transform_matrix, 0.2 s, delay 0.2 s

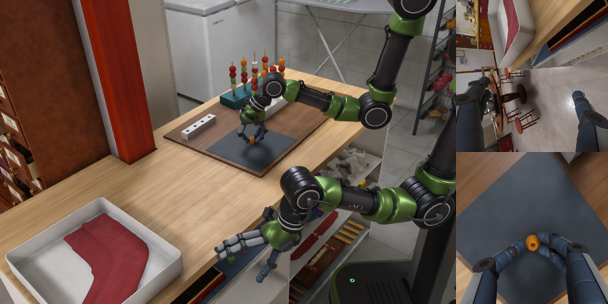R 542 -286 41, 4 -20 -98, -96 -29 2, 16, tips 0 -17 146, 12 16 147, -12 16 147. L 593 353 102, 78 20 -60, -58 -15 -80, 126, tips 0 75 145, 12 -74 147, -12 -74 147. Base. Camera 581 1011 861, 3 -83 -56, -100 0 -6
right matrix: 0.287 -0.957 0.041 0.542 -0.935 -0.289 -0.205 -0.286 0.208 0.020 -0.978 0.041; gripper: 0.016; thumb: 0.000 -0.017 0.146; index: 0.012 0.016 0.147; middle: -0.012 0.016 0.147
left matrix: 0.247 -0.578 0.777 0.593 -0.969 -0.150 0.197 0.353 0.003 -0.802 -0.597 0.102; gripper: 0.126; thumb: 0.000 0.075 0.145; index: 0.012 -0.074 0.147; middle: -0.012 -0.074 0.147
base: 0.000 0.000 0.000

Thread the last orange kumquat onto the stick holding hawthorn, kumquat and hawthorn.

right matrix: 0.287 -0.957 0.042 0.542 -0.935 -0.290 -0.205 -0.287 0.208 0.020 -0.978 0.059; gripper: 0.000; thumb: 0.000 -0.010 0.144; index: 0.012 0.010 0.145; middle: -0.012 0.012 0.146
left matrix: 0.247 -0.578 0.778 0.593 -0.969 -0.150 0.197 0.353 0.003 -0.802 -0.597 0.102
